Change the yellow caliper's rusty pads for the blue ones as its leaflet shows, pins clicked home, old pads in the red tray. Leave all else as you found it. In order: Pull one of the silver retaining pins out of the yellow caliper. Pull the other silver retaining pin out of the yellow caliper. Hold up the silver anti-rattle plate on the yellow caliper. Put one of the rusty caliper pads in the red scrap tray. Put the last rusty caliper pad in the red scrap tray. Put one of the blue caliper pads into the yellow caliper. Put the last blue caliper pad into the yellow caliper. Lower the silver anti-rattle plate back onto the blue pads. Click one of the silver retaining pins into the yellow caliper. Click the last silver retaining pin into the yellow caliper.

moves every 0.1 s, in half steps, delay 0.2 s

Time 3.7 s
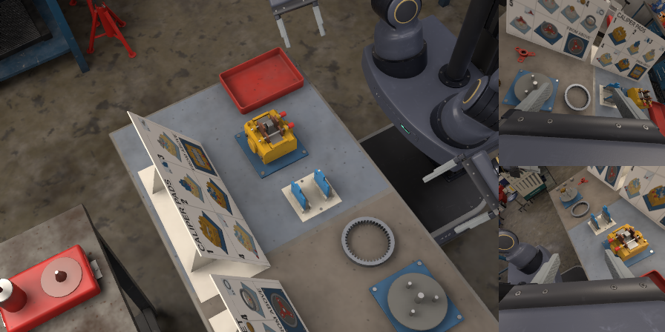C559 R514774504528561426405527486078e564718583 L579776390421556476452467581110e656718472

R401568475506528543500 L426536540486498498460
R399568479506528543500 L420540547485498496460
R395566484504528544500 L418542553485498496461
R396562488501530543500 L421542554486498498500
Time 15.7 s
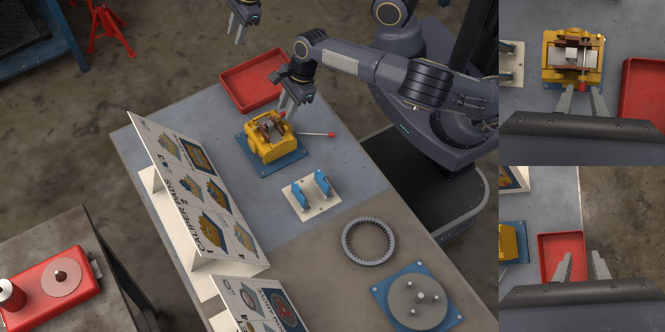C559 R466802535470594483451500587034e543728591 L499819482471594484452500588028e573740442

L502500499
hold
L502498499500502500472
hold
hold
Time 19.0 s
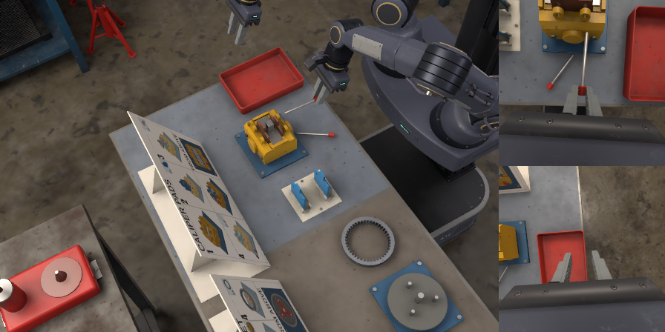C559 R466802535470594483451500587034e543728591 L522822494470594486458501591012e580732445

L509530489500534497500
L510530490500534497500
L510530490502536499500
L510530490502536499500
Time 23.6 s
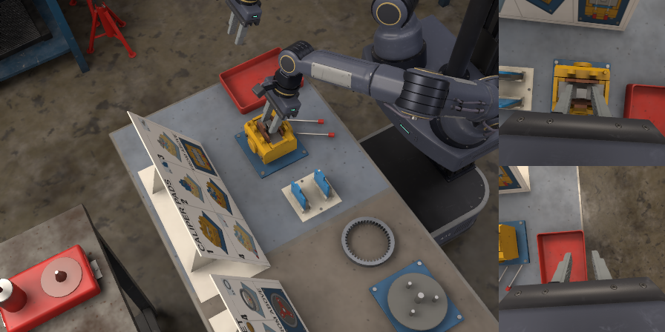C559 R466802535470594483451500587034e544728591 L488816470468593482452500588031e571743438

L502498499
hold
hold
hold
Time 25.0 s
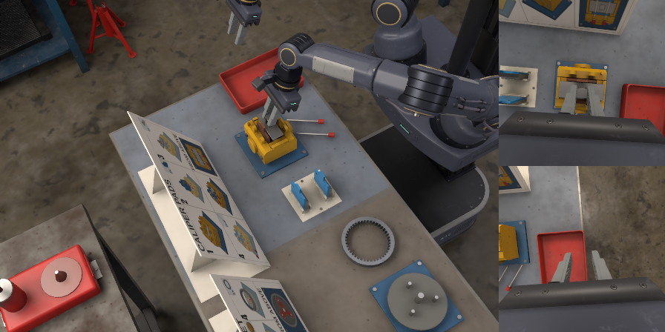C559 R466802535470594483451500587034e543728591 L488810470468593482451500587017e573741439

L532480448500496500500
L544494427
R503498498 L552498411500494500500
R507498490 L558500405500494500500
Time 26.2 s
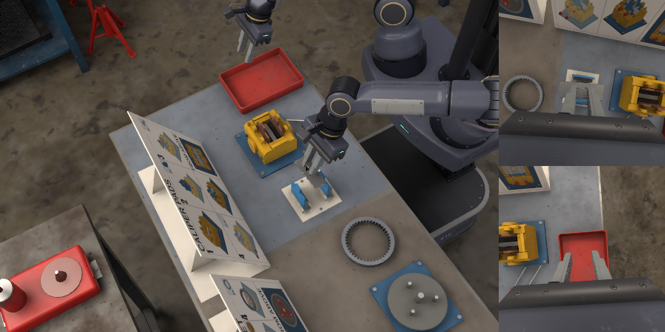C559 R474803517470594484451500587034e538729586 L515801426470593479444500583017e607730423

R544504403 L556500406500496500500
R544504403 L556500406500494500500
R544504403 L558500405499492498500
R541504412 L552500411499494498500e533504491
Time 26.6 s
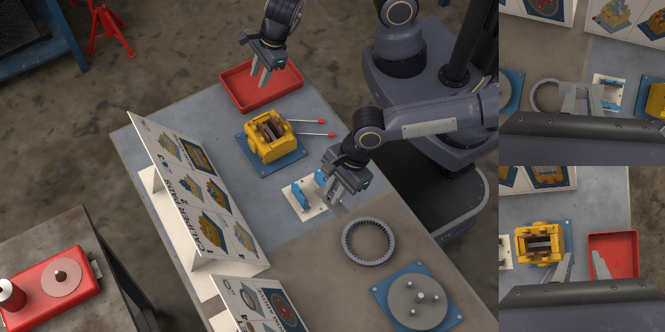C559 R483804496470594484451500587034e530731576 L526802406470593479441500581017e620728422

R538502422 L548500422500496500500
R527502441498500501500 L537500442500496500500
R517500466e485512472 L523498467
R507500485 L510498486
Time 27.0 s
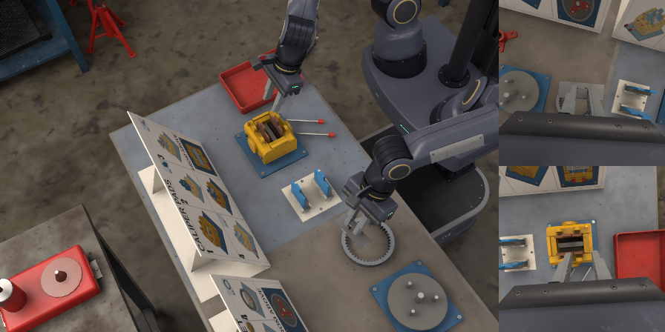C559 R491805477470594484451500587034e523734562 L537803388472593478438500578017e627728421

hold
R501498502
L502498503
hold
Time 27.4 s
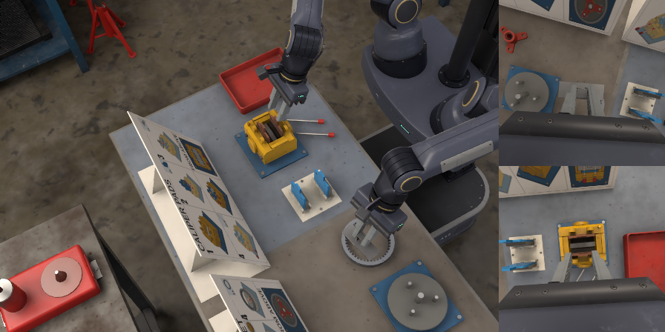C559 R493805472470594483451500587034e521735558 L540803383472593477437500578017e629729421

hold
R501500504
R499500506 L501498504
hold
hold
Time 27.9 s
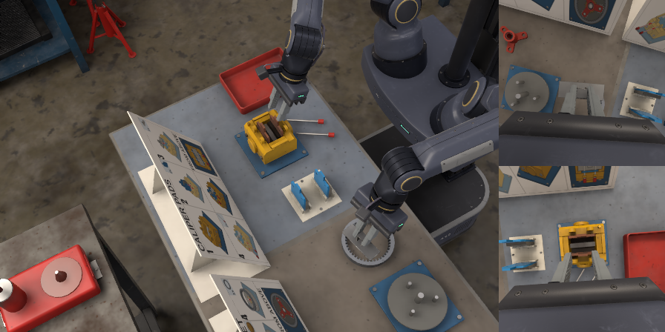C559 R494805472470594483451500587034e521735559 L540803383472593477437500577017e629728421

R501498502
hold
R501504502
R501514502
R501524502
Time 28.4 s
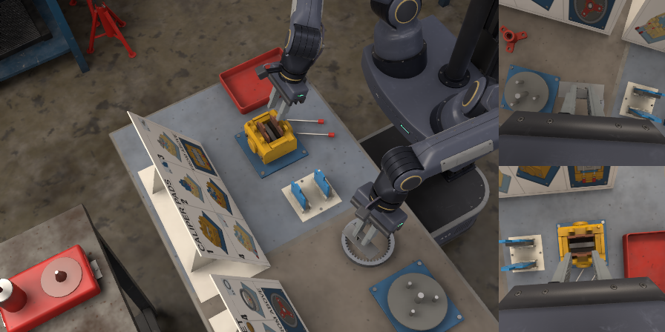C559 R493805473470594483451500587034e521735559 L540803383472593477437500578017e629728421

R501532502
R503532500
R503530500
R501520502
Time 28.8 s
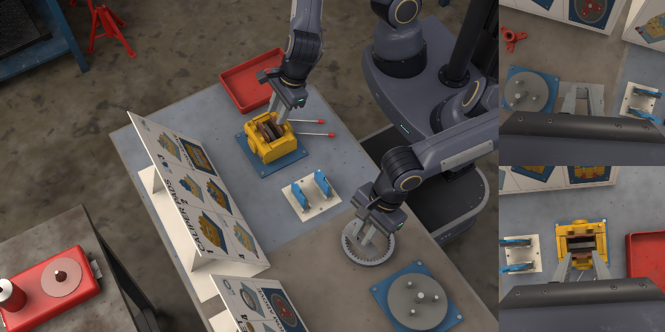C559 R493811473470594483451500587034e520736558 L540803383472593477437500578017e629728421

hold
hold
hold
R503498500500500500466
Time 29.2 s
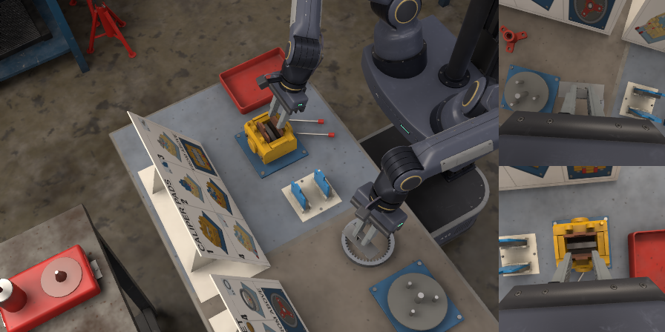C559 R493815473470594483451500587034e519737557 L540803383472593477437500578017e629728421

hold
hold
hold
hold
hold
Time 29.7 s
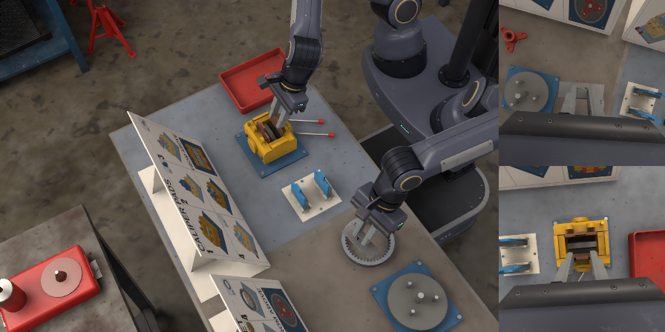C559 R493814472470594483451500587021e519737557 L540803383472593477437500578017e629728421

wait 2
R500486503
R500470503
R501446502
R501430502
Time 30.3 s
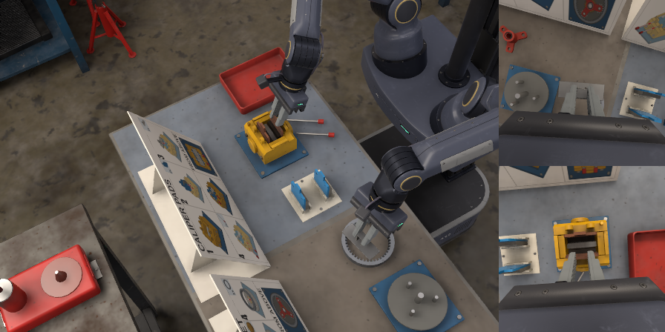C559 R493813473470594483451500587019e519737557 L540803383472593477437500578017e629728421

R501424504
R495430513
R478452542
R462476574
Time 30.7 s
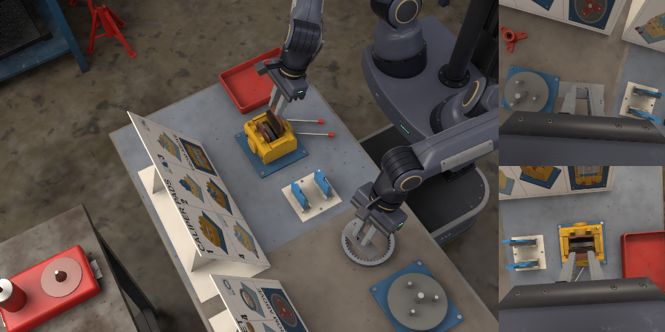C559 R493802473470594483451500587019e522734559 L540803383472593477437500578017e629728421

R452496595
R450504602500500503500
R448516606498500504500
R449524600497500507500e533496560
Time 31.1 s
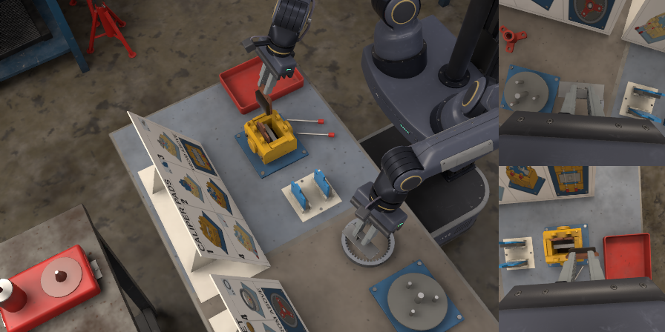C559 R485796488470594483451500587019e527731569 L540803383472593477437500578017e629728421

R448536596495502511500
R450542592495502513500
R454542587494502512500
R457540582494500512500
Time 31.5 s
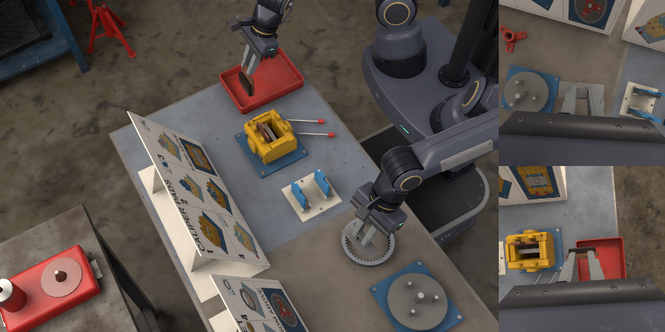C559 R474802508464591480452500588019e534730582 L540803383472593477437500578017e629729421

R468528559494500509500
R483514534497500507500
R494506516
hold
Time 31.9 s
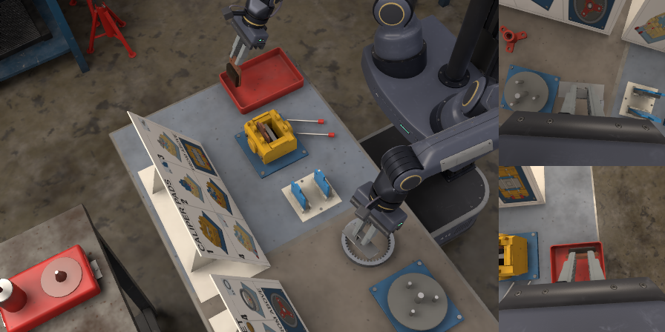C559 R465810522458588477452500588019e539729589 L540803383472593477437500578017e629729421

hold
R501496502
R501498502
R501508502
R503520500
R503532500
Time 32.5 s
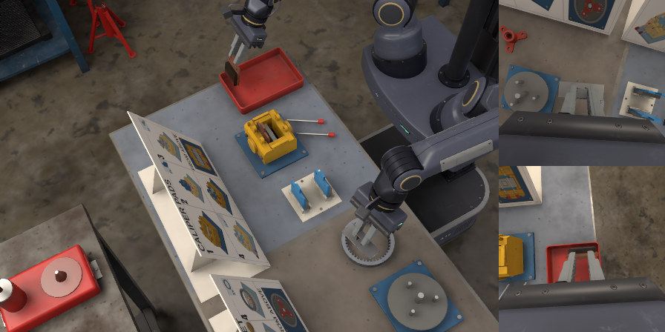C559 R465811523457587477452500588019e540729589 L540803383472593477437500578017e629729421

R504538499
R511538505
R519534509500500497500
R533530518504500492500
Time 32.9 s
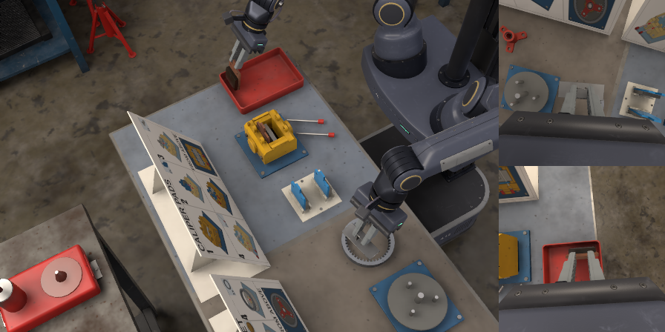C559 R465817523457587477452500588019e537731589 L540803383472593477437500578017e629729421

R543528523506500488500
R550542529510500483500
R545552525509500481500
R534560520507500483500
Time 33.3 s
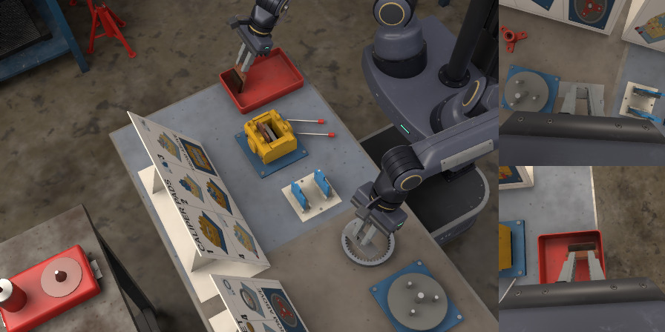C559 R470822526460589478452500588018e538730590 L540802383472593477437500578017e629729421

R529558516507500485500
R521550512506500491500
R515538507
R508520504
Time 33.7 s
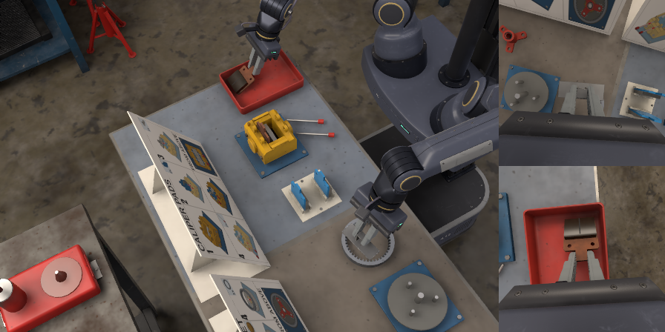C559 R477833530469594483452500588019e535733590 L540803383472593477437500578017e629729421

hold
hold
hold
R503502500500500497514
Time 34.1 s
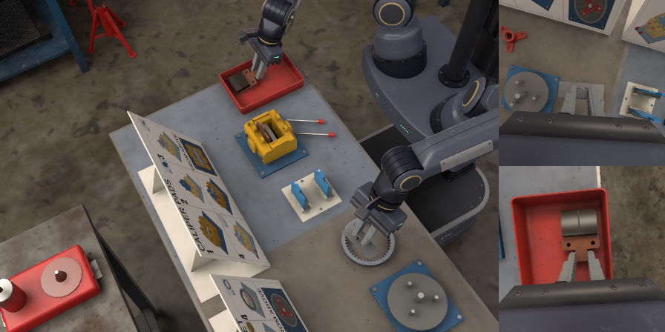C559 R479838531470594484452500588019e533734590 L540803383472593477437500578017e629729421

hold
hold
R503500500
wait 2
R501492502
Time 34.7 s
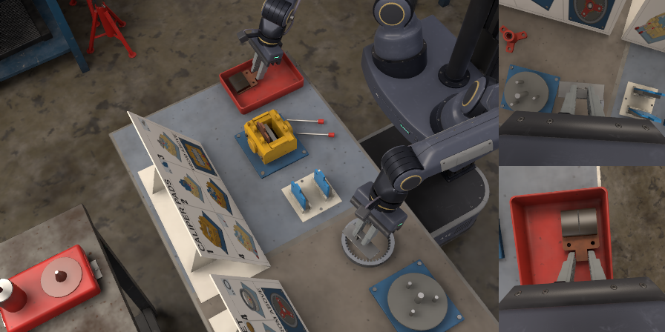C559 R479838531471594484452500588029e533734590 L540803383472593477437500578017e629729421

R501480502
R501458502
R500430500e536480506
R500408497
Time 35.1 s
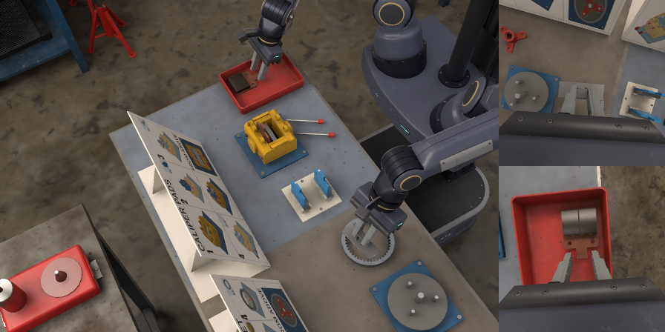C559 R479837531471594484452500588033e534734590 L540803383472593477437500578017e629729421

R502396489
R504402468
R506420439
R507446414
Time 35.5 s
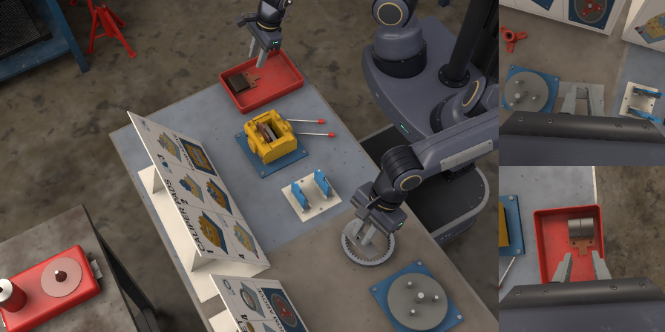C559 R479819530471594484452500588033e543728590 L540803383472593477437500578017e629729421

R509468398500500503500
R508484394
R509488388
R509490388498500501500
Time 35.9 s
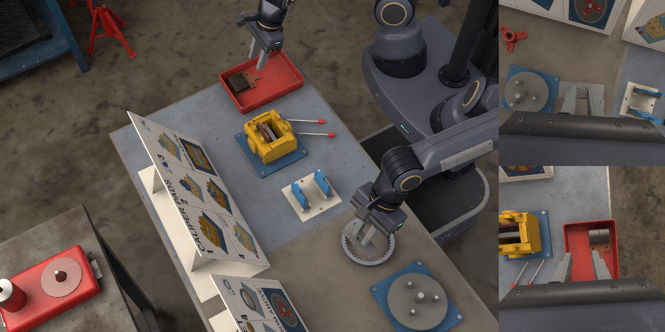C559 R480808517471594484452500588033e539728586 L540803383472593477437500577017e629729421

R510490390
R510490393498498504500
R510490397
R510492410
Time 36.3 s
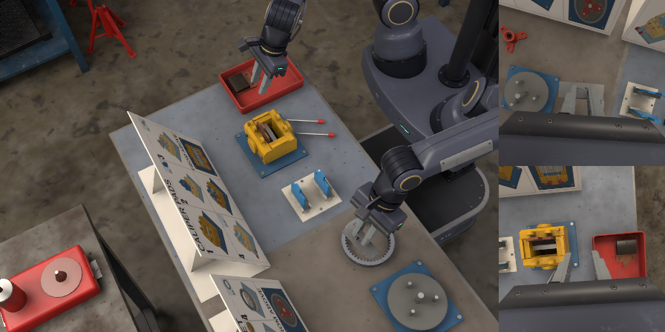C559 R482805491470594484452500588033e526733573 L540803383472593477437501577017e629729421

R507498431
R505508452
R502518469498500501500
R501528480
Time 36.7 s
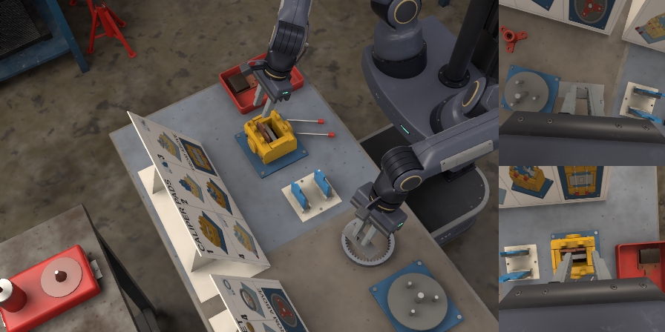C559 R484804474469594483451500587033e519737558 L540803383472593477437500577017e629728421

R501536492e483518490
R503538500
R502532503
R501520502
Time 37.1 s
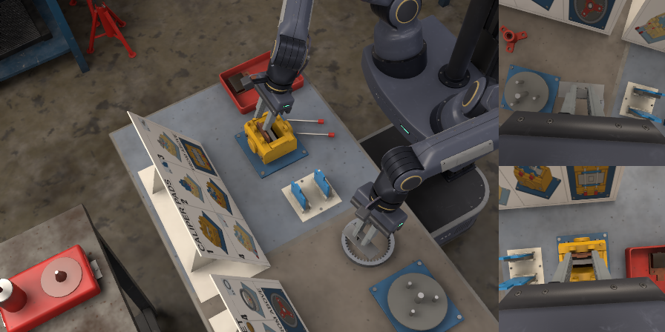C559 R484810467469593483451500587033e517740554 L540803383472593477437500578017e629728421

R501510502
hold
hold
R501498502500500500466
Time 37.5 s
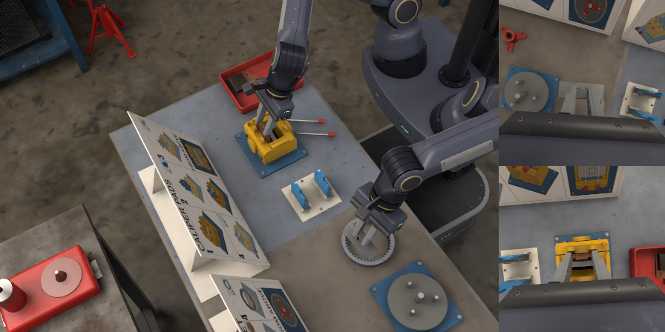C559 R485815467469593483451500587033e515742553 L540803383472593477437500578017e629728421

hold
hold
hold
hold
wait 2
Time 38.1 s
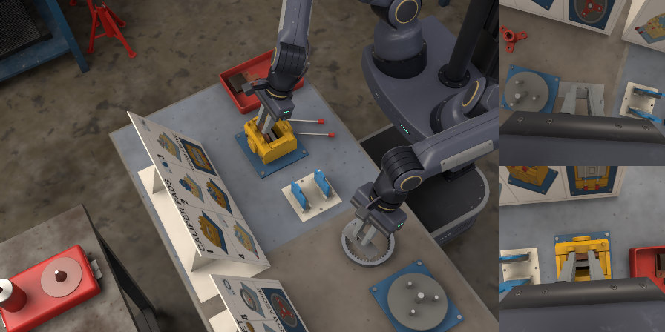C559 R484815468469593483451500587019e515742553 L540803383472593477437500578017e629728421

hold
R501486502
R501470502
R501448502
R502434503
R502428503
